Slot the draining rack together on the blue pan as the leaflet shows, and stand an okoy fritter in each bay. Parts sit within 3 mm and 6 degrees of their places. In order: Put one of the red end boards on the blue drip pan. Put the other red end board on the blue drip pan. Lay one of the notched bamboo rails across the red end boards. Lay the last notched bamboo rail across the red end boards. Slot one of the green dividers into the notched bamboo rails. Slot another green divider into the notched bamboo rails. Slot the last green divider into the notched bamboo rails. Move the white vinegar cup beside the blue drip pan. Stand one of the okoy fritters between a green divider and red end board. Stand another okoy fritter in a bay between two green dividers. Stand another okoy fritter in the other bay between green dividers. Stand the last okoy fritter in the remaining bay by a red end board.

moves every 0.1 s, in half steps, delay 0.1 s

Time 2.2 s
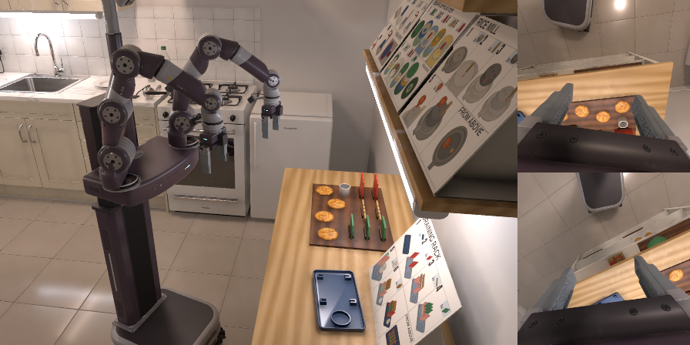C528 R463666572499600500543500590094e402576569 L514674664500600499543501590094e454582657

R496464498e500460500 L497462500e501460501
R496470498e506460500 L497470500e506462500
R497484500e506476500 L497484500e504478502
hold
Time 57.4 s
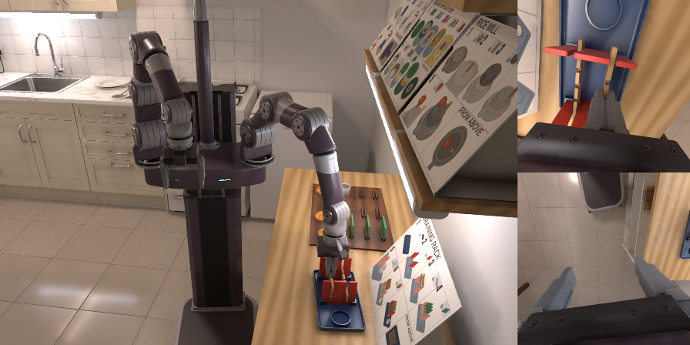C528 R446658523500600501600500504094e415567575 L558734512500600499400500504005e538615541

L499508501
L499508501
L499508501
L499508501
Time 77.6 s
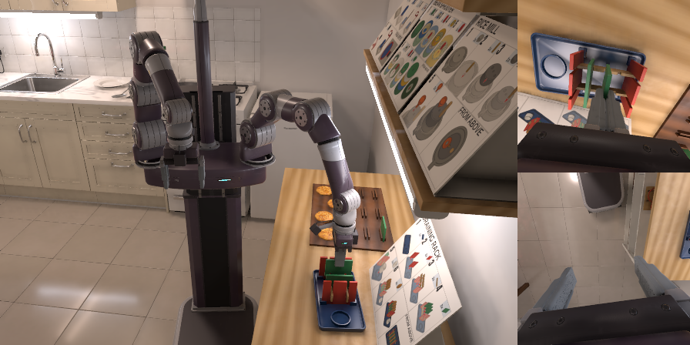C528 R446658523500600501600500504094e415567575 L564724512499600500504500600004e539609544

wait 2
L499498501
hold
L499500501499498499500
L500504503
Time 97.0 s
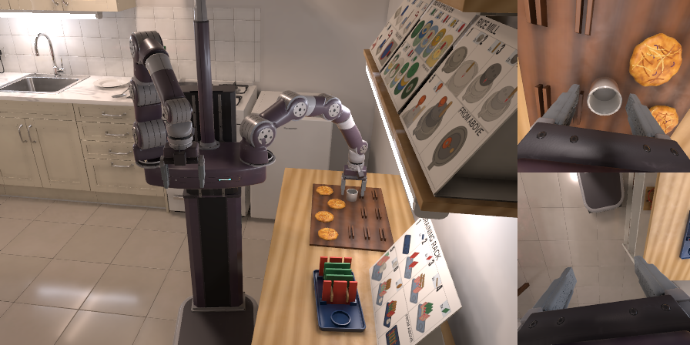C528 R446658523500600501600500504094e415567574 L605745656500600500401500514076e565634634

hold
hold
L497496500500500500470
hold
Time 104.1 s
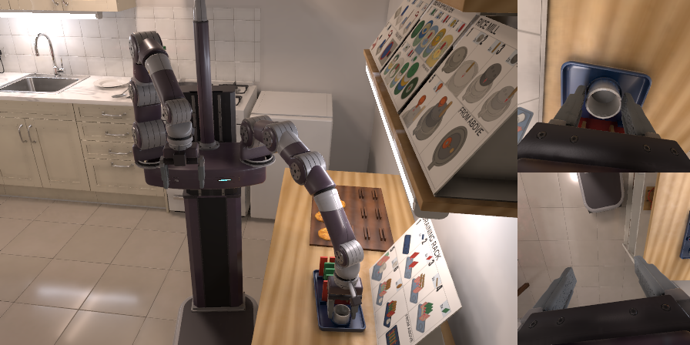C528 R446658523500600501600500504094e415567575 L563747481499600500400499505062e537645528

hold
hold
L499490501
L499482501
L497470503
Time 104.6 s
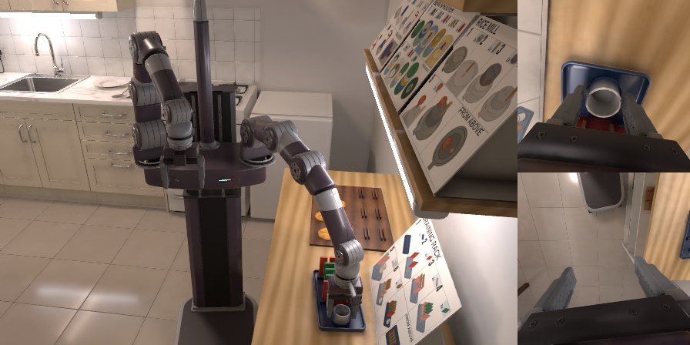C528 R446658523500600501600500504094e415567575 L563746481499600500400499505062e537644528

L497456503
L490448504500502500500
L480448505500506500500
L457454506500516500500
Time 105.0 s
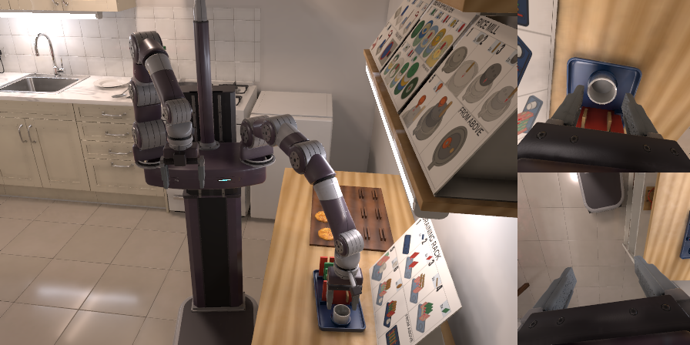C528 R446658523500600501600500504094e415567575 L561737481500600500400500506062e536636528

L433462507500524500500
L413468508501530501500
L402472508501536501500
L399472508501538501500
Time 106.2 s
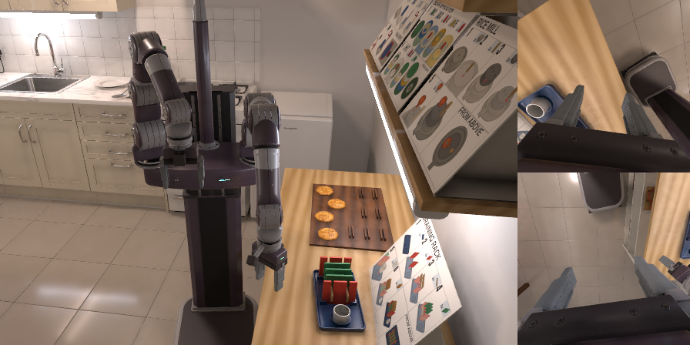C528 R446658523500600501600500504094e415567575 L507719486500600500428500569062e504608531

hold
L499500501500500500500
L499498501
hold
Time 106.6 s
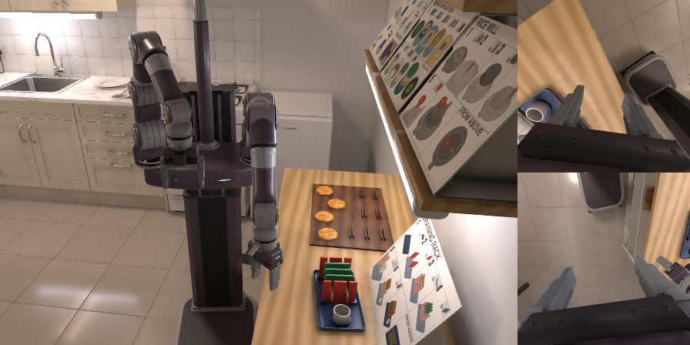C528 R446658523500600501600500504094e415567575 L505719486500600500430500571062e503607531

hold
B500499504
B498498514
B497496526
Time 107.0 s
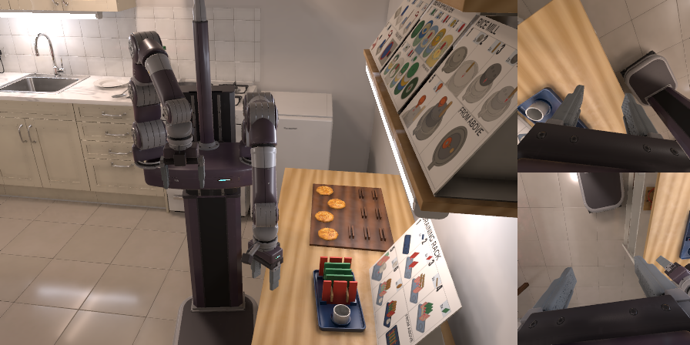C528 R446658523500600501600500505094e415567574 L506719486500600500429500570062e503607531

B496494537
B495492548
B494490557
B493488565
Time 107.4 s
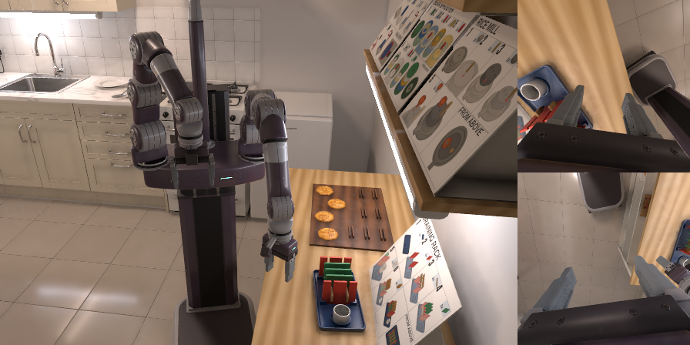C528 R454658525499600501598500517094e417567572 L518719496500600500421500561062e508607539

B492488571
B492487574
B492487576
B492487576
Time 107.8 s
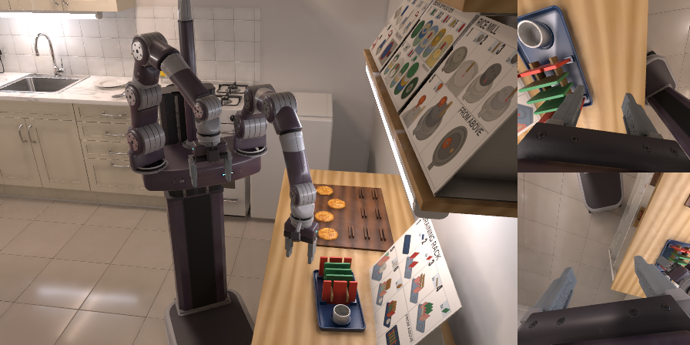C528 R467658530499600501592500538094e420567569 L535719516500600500409500542062e516607555

B492487573
B493488568
B494490562
B494491554
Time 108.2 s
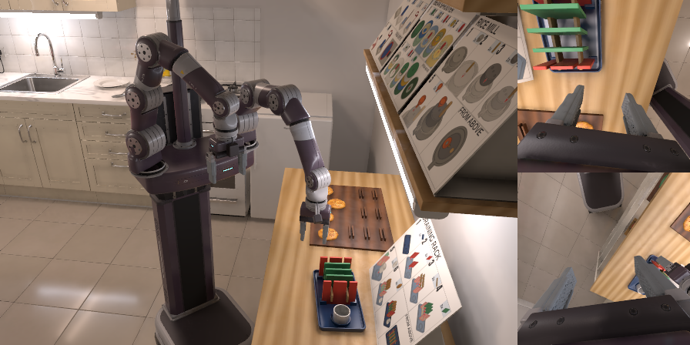C528 R478658538499600501582500557094e424567565 L548718539500600500402500521062e521607574

B495492544
B496494533
B497497522
B499499510
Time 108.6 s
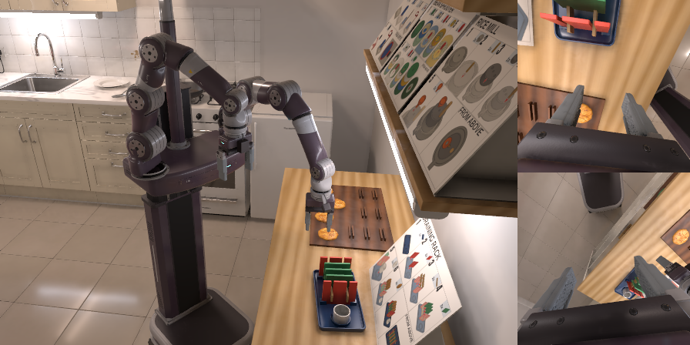C528 R483658544499600500574500567094e427567564 L552719553500600500400500509062e522607586

B501500507
B503501515
B505502527
B507504539
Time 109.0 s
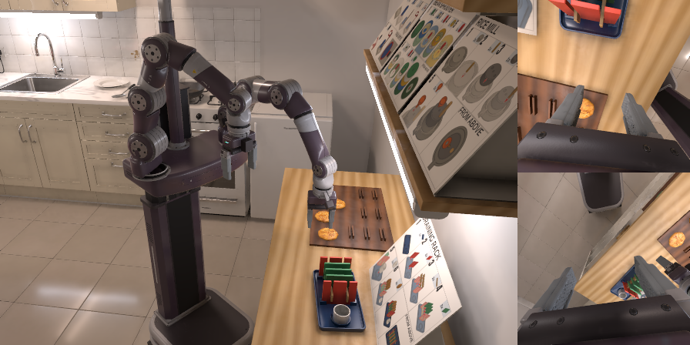C528 R486658545499600500572500569094e429567563 L554719557500600500400500506062e523607589

B509505550
B511505559
B512506566
B512507571
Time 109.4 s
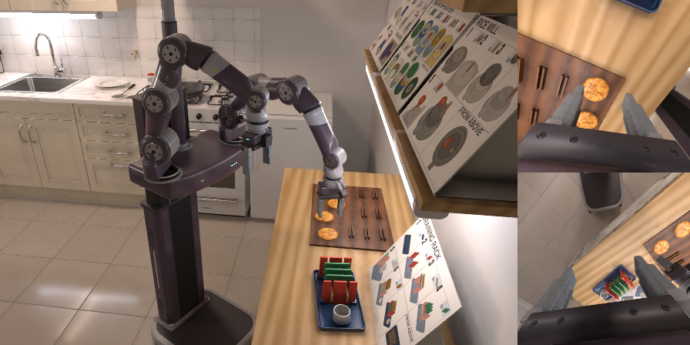C528 R501658554499600500559500581094e440567562 L567719577500600500401500489062e529607601

B513507575
L497498503 B513507576
B513507575
B513507571
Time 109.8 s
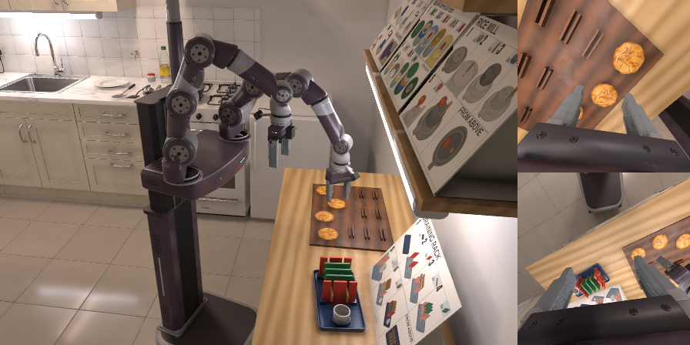C528 R519658570499600500539500592094e458567564 L578719607500600500406500466062e536607622

B512506566
B510506560
B509505551
B507504541
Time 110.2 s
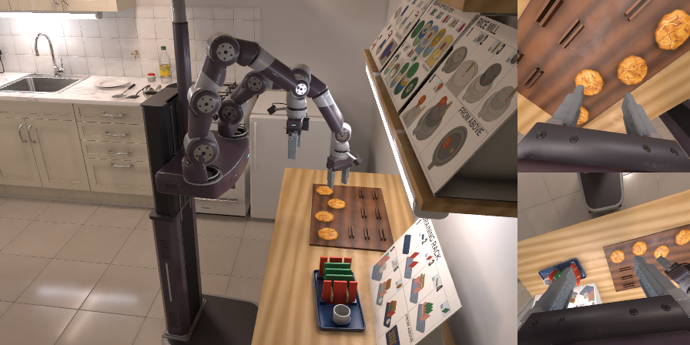C528 R532658586499600500520500598094e473567568 L582719635500600500414500449062e538607641

B505502530
B503501518
hold
hold
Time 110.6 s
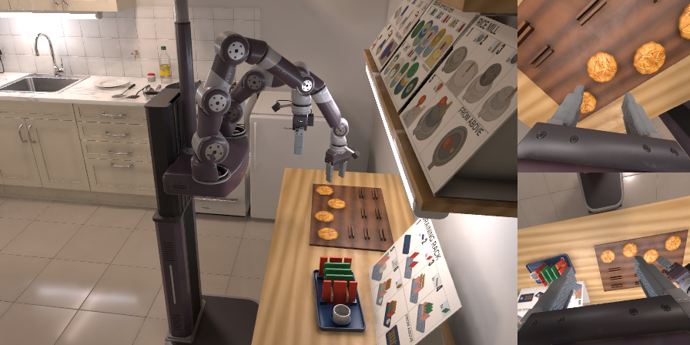C528 R536658593499600500513500599094e480567571 L582719646500600500419500442062e537607650

hold
hold
hold
R502512493504500499460 L496504490500504500532
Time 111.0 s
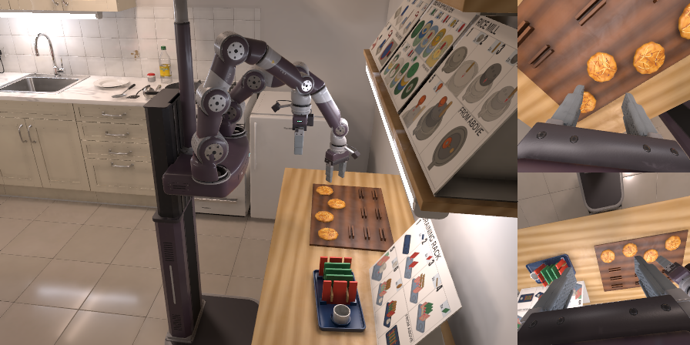C528 R536658593499600500513500599094e480567571 L582719645500600500418500442062e537607650

R504526483509498495460 L493508474500510500500
R506546468516498491460 L488516454500516500500
R508566458525498489462 L483522437500522500500
R511578452529496487500 L481528423500528500500
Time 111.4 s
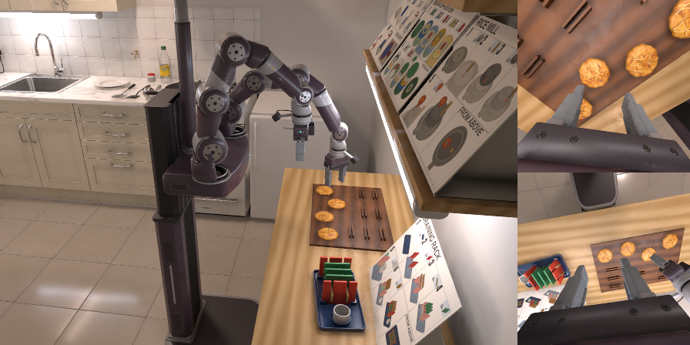C528 R537666588503599510511490599054e481567570 L580722638500600500413500450062e537609647

R514582450529496484500 L480532415499530499500
R514584447529498484500 L480534413499532499500
R513584445529498484500 L479534414500532500500
R513582445528498483500 L480532415499532499500
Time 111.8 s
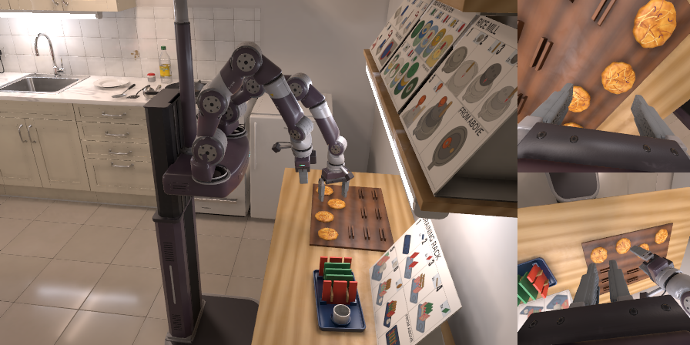C528 R540685578512594533507466594020e491573563 L576729620500600501404500472094e537614635

R511582447529498484500 L479532414497532500500
R513582448529496484500 L479532414497532500500
R514582450529498484500 L480532415499530499500
R514578453528498486500 L483530421500528500500
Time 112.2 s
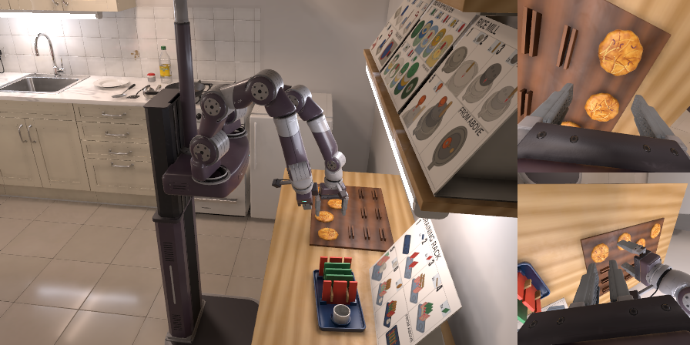C528 R544703566521582553500446584020e505589547 L571737601500600501400500496094e535622623

R511570455525498486500 L485526430499526501500
R506552468519500488500 L487518450497518500500
R502532482512500492500 L492510470497512500500
R500514494 L495502488
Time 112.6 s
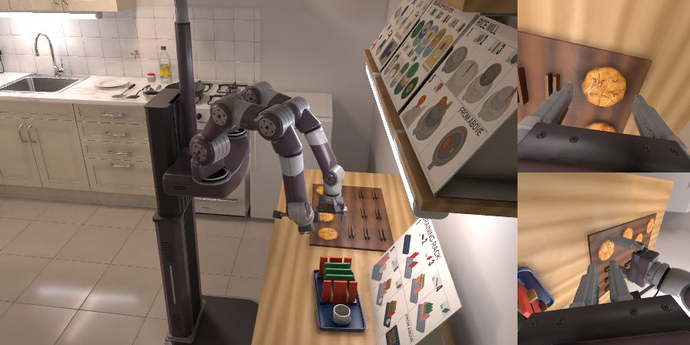C528 R546717557527569567494432573020e512610531 L568743587500600501401500513094e532630614

hold
L499498501499500499500
hold
hold
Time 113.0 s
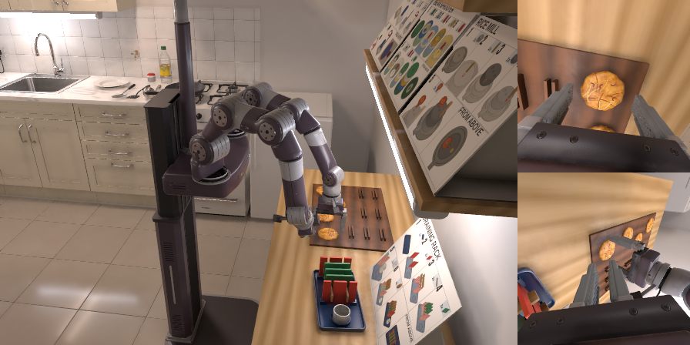C528 R546718557527569568493431572020e512613529 L568743586500600500401500514094e532631613

hold
hold
R498496504 L498498504
L500498506
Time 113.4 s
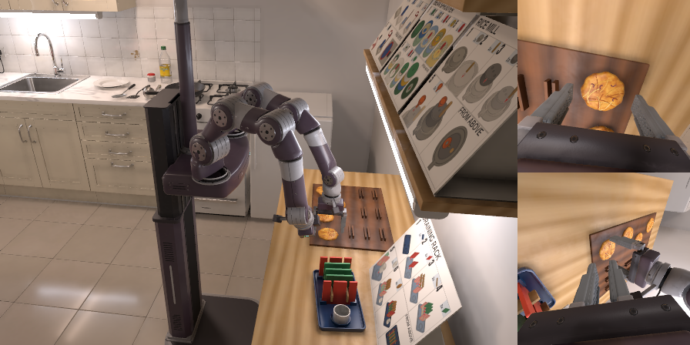C528 R546718556527569567493431572020e512612529 L568743586500600500401500514094e532631613

R498496504
hold
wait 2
L498504504
L498512504
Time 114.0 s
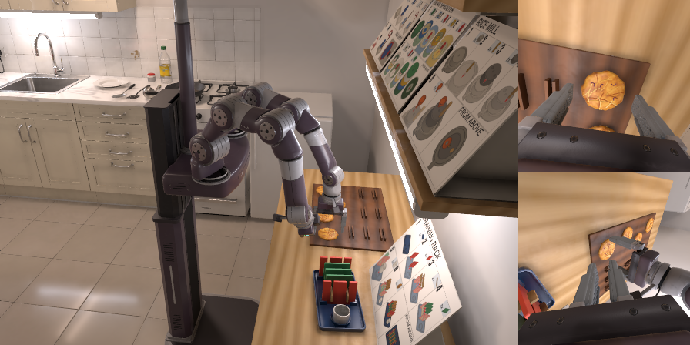C528 R547718557527569567493432573020e512612529 L568743586500600500401500514094e532631613

L500524506
L500530506
L500526506
L500516503
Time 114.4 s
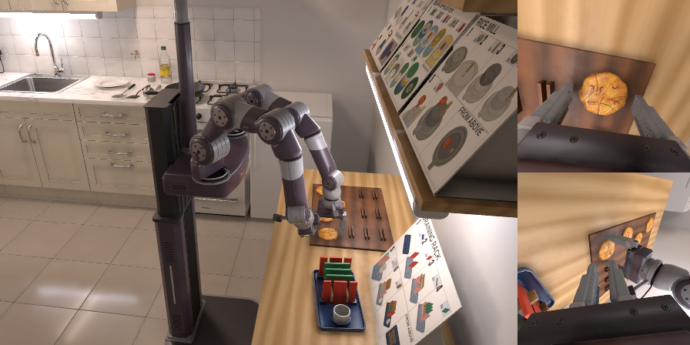C528 R547718557527569567493432573020e512612529 L568747587500600500401500514094e533635613

hold
L497500503
L497498503500500500474
hold
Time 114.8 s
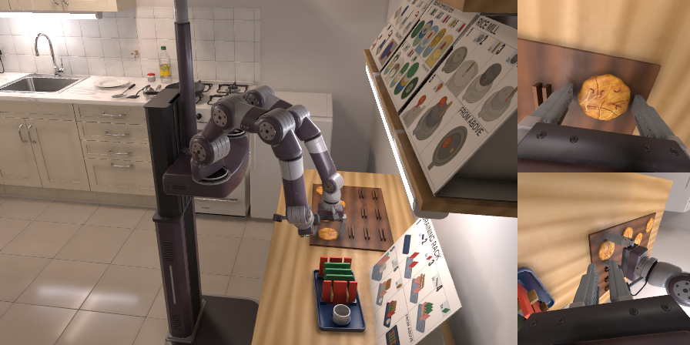C528 R547718557527569567493432573020e512612529 L568750587500600500401500514094e533637613

hold
hold
hold
L500492503
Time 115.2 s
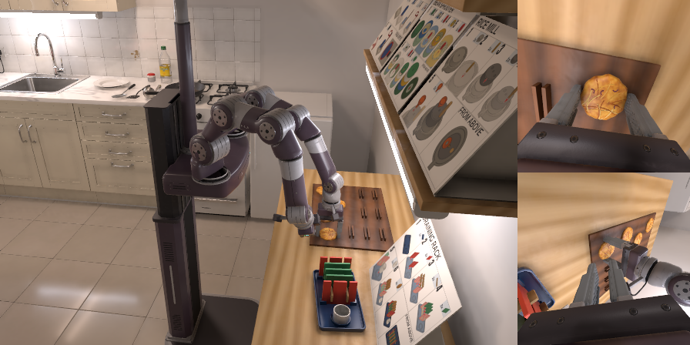C528 R547718557527569567493432573020e512612529 L568750587500600500401500514070e533637613

L500482503
L497470503
L494462500496500498500
L489462491489500499500
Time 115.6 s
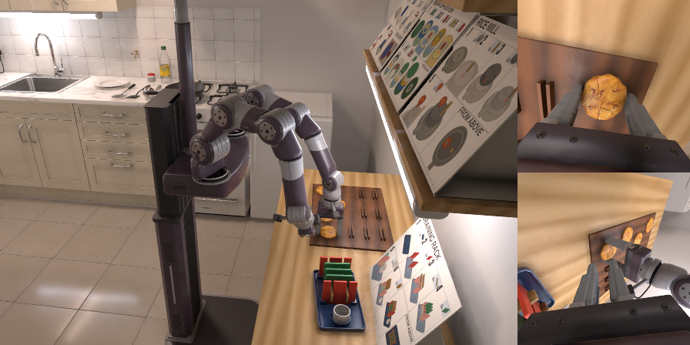C528 R547718557527569567493431572020e512612529 L568747588500600500401500514068e533634613

L482468484482502498500
L477474475473504497500
L473480470466504495500
L472482469463504495500
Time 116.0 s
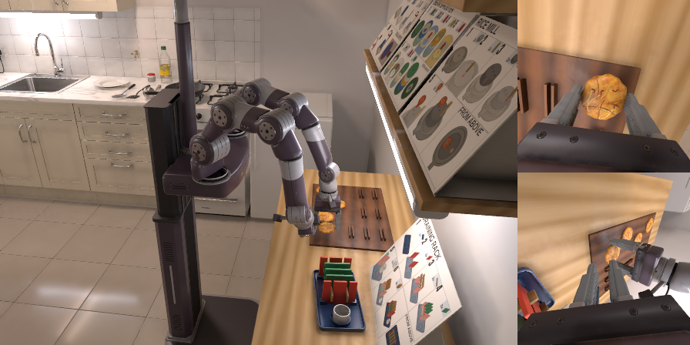C528 R547718557527569568493431572020e512612529 L565740584502599487401504515068e531626615

L472480469463506495500
L473480467462506494500
L473480467462504494500
L471478467461506495500
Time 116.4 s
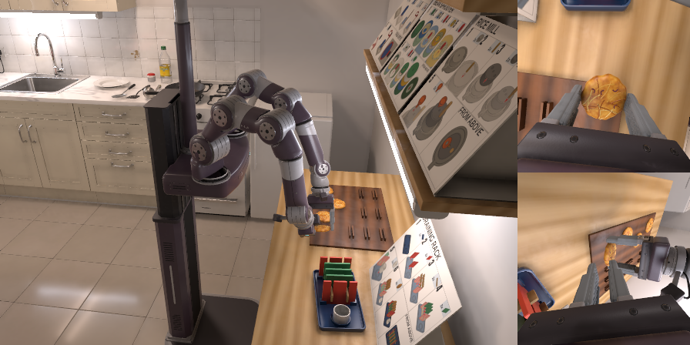C528 R547718557527568568493431572020e512612529 L560736577505592462402513516069e524624621

L471478467461506495500
L472478469463504495500
L475480472466504495500
L480484481473504494500e485520513
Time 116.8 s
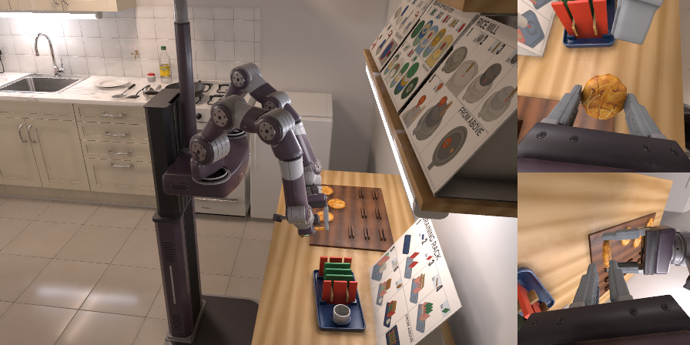C528 R546718557527569568493431572020e512612529 L554732570507578438403521515069e516630629

L486488488482504498500e497510506
L493492495490502498500e500506503
L497496500e500504503
Le500502500
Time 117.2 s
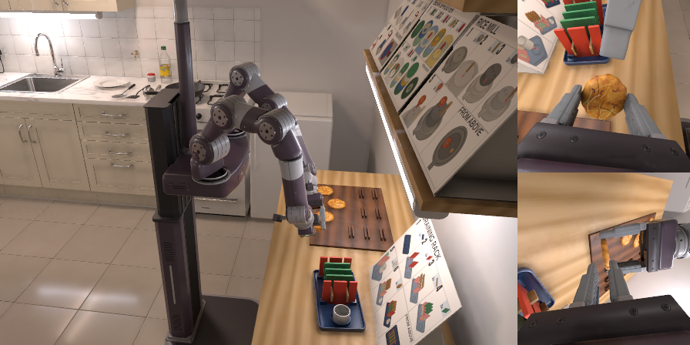C528 R547718557527569567493431572020e512612529 L551730566508569428404525514069e513632631

L499498501499500501500
hold
hold
R500500506
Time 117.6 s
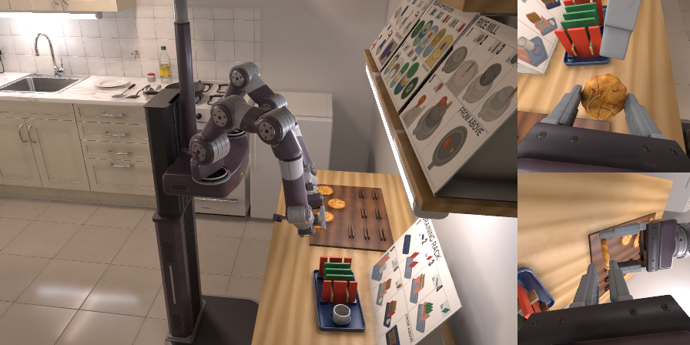C528 R547718557527569567493432573020e512612529 L551730566507568428404525514068e513633631

R498502510
R501506516
R503510519
R505514523
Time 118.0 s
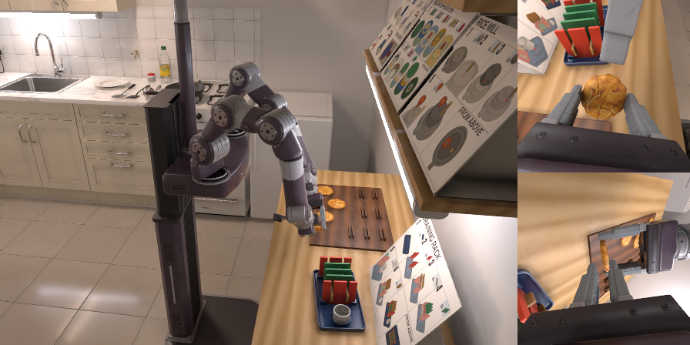C528 R547719559527569567493432572020e513613530 L551730566507568427404525514068e513633631

R504516526
R506516524
R506516522
R503512516
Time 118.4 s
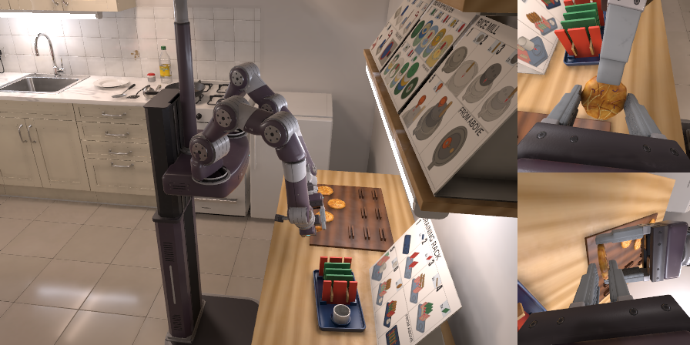C528 R548722563527569568493431572020e516616533 L551730566507568428404525514068e513633631

R501506510
hold
hold
R499498501500500500490
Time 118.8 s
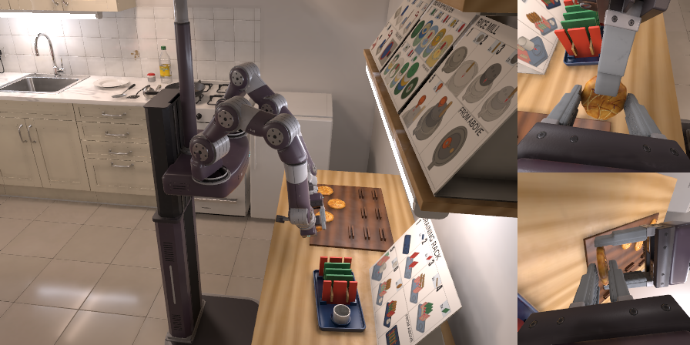C528 R549724565527569567493432573020e517618534 L551730566507568427404525514068e513633631

hold
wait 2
L497498500500500500524
hold
hold
